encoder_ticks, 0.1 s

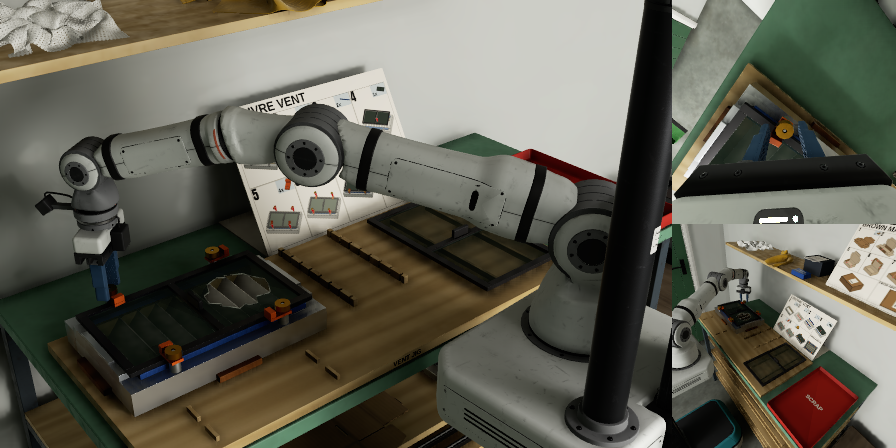R joints -33 72 34 0 73 -8, 694 418 103, 1 0 -100, 66 -75 0, 40. Torso joints 586. Camera -490 947 886, 66 -58 -48, -66 -75 -1
1667,2867,2439,2047,2882,1956,40,586

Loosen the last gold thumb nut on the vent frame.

1668,2865,2443,2047,2880,1910,40,586
